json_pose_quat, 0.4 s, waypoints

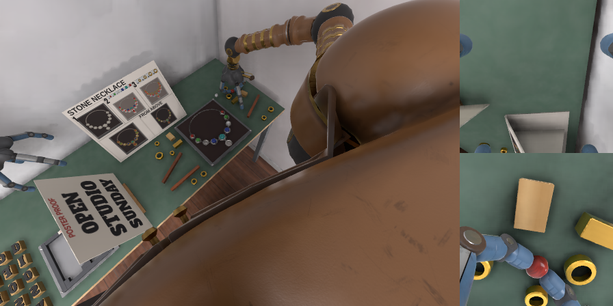R 674 -517 0, 0 0 -100, 26 97 0, 18, tips 0 -19 162, 138 0 164, 0 19 162, -138 0 164. L 737 417 168, 2 -20 -98, 68 72 -13, 190, tips 0 105 179, 105 0 179, 0 -105 179, -105 0 179. Base. Camera 84 -36 810, 31 -25 -92, -61 -79 0
{"right": {"position": [0.674, -0.517, 0.000], "rotation": [0.000, 0.130, 0.991, 0.000], "gripper": 0.018, "thumb": [0.000, -0.019, 0.162], "index": [0.138, 0.000, 0.164], "middle": [0.000, 0.019, 0.162], "ring": [-0.138, 0.000, 0.164]}, "left": {"position": [0.737, 0.417, 0.168], "rotation": [0.048, 0.364, 0.926, -0.091], "gripper": 0.190, "thumb": [0.000, 0.105, 0.179], "index": [0.105, 0.000, 0.179], "middle": [0.000, -0.105, 0.179], "ring": [-0.105, 0.000, 0.179]}, "base": [0.000, 0.000, 0.000]}

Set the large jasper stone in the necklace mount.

{"right": {"position": [0.673, -0.516, 0.023], "gripper": 0.002, "thumb": [0.000, -0.011, 0.157], "index": [0.128, 0.000, 0.171], "middle": [0.000, 0.006, 0.154], "ring": [-0.127, 0.000, 0.171]}}
